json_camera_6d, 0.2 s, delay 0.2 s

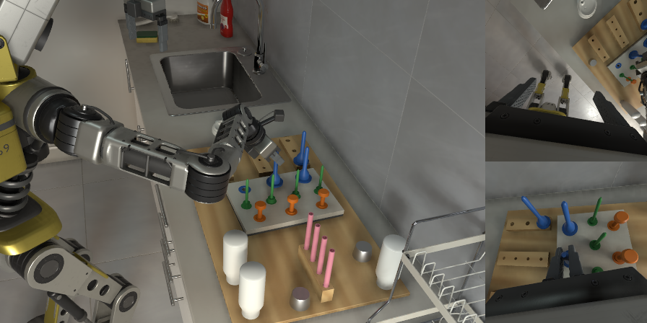R 97 -7 1433, 53 48 70, 47 53 -71, 11. L -253 -324 1382, -2 81 59, 77 39 -51, 110. Base. Camera 949, 2 -81 -58
{"right": {"position": [0.097, -0.007, 1.433], "rotation": [0.707, -0.705, -0.056, 0.468, 0.526, -0.710], "gripper": 0.011}, "left": {"position": [-0.253, -0.324, 1.382], "rotation": [0.640, -0.438, 0.632, 0.768, 0.389, -0.508], "gripper": 0.110}, "base": [0.000, 0.000, 0.000]}

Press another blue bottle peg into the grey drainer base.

{"right": {"position": [0.097, 0.007, 1.444], "rotation": [0.711, -0.701, -0.050, 0.469, 0.526, -0.709], "gripper": 0.000}, "left": {"position": [-0.252, -0.323, 1.383], "rotation": [0.640, -0.437, 0.632, 0.768, 0.390, -0.508], "gripper": 0.110}, "base": [0.000, 0.000, 0.000]}
